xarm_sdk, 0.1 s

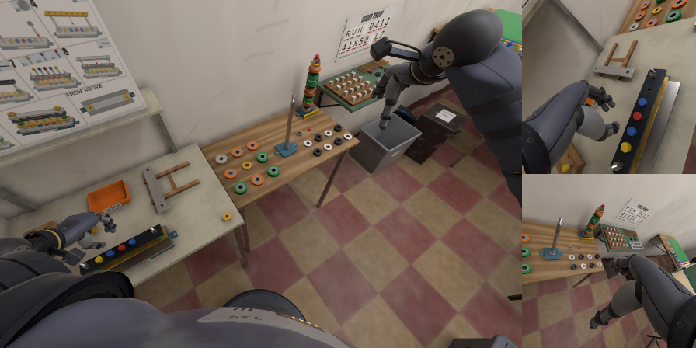R 599 -197 1188, 0 0 -100, 100 0 0, 96, tips 15 -12 123, 21 106 124, 4 106 125, -13 107 122, -28 104 102. L 237 489 922, 1 3 -100, -100 -8 -1, 27, tips 15 -26 124, 24 -68 125, 6 -68 125, -10 -41 63, -21 -39 58. Base. Camera 121 13 1520, 57 10 -82, 18 -98 0
right.set_servo_cartesian([599.5, -197.2, 1187.9, -180.0, 0.0, 90.0])
right.set_gripper_position(850)
right.move_thumb(15.0, -12.0, 123.1)
right.move_index(21.1, 105.7, 124.2)
right.move_middle(4.0, 106.3, 125.3)
right.move_ring(-12.5, 106.7, 121.6)
right.move_little(-28.1, 104.4, 102.2)
left.set_servo_cartesian([237.1, 489.5, 922.5, -179.5, 1.6, -85.3])
left.set_gripper_position(238)
left.move_thumb(15.0, -26.2, 124.3)
left.move_index(23.9, -68.1, 125.5)
left.move_middle(6.4, -68.1, 125.4)
left.move_ring(-9.7, -40.9, 63.0)
left.move_little(-21.5, -39.0, 58.0)
base.move(0.0, 0.0, 0.0)

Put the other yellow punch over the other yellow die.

right.set_servo_cartesian([599.6, -197.1, 1188.0, -180.0, 0.0, 90.0])
left.set_servo_cartesian([228.2, 542.5, 920.4, -180.0, 0.6, -79.8])
left.set_gripper_position(241)
left.move_thumb(15.5, -25.9, 124.3)
left.move_index(23.9, -68.2, 125.5)
left.move_middle(6.4, -68.2, 125.3)
left.move_ring(-9.7, -40.9, 65.0)
left.move_little(-21.5, -39.0, 60.0)
base.move(-0.1, 0.1, 0.0)
